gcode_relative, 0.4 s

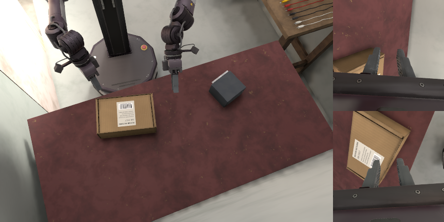R 541 -114 1004, 38 15 -91, -84 -35 -41, 30. L 632 189 1011, 76 -10 -64, 64 -8 77, 30. Base. Camera 1054 10 1975, -33 12 -94, 25 97 3

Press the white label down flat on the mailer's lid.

T1 G91 G1 X0.0 Y-1.8 Z-0.5
